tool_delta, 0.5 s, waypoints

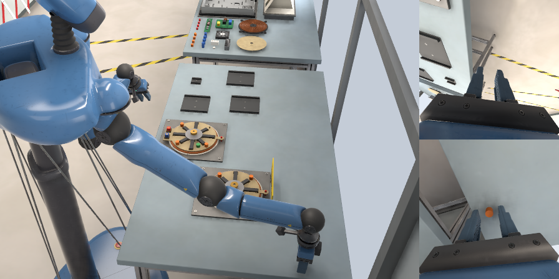R 305 1288 873, 0 100 0, 23 0 97, 38. L -305 1240 1757, 26 88 40, -97 22 14, 26. Base. Camera 2174, 0 65 76, 100 0 0

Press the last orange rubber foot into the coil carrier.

R500500506500500500462 B500500500
